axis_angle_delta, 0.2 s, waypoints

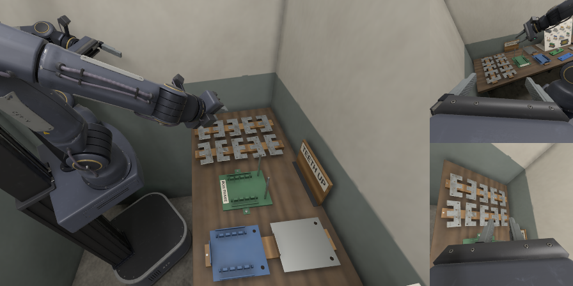R 415 -363 1136, 77 17 -62, 62 -46 64, 33. L 263 61 1241, 53 -73 -42, -84 -53 -14, 110. Base. Camera 95 -754 1508, 42 57 -70, 75 -66 -8

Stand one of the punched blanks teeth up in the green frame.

right position: 1.9 1.7 -4.7; rotation: -0.94 0.31 0.12 10.7
left position: 0.0 0.0 0.0; rotation: -0.54 0.12 -0.83 0.1
base: 0.0 0.0 0.0
